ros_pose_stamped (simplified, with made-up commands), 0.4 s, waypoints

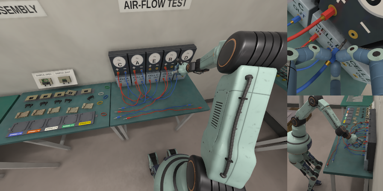R 630 -169 164, 68 25 -69, 36 -93 2, 10, tips 0 -15 133, 9 5 132, -11 8 133. Base. Head -10 54. Camera 46 197 693, 58 -10 -81, -17 -98 0
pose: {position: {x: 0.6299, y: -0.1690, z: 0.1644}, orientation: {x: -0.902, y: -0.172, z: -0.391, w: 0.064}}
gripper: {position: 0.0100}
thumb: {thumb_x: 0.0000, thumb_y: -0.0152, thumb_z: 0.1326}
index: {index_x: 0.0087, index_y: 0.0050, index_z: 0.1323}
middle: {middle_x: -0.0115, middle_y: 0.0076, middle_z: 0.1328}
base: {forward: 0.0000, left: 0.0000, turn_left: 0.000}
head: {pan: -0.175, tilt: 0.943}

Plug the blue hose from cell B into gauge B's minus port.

pose: {position: {x: 0.6421, y: -0.1698, z: 0.1645}, orientation: {x: -0.912, y: -0.137, z: -0.380, w: 0.078}}
gripper: {position: 0.0000}
thumb: {thumb_x: 0.0000, thumb_y: -0.0091, thumb_z: 0.1281}
index: {index_x: 0.0074, index_y: 0.0042, index_z: 0.1324}
middle: {middle_x: -0.0042, middle_y: -0.0002, middle_z: 0.1249}
base: {forward: 0.0004, left: 0.0000, turn_left: 0.000}
head: {pan: -0.177, tilt: 0.940}
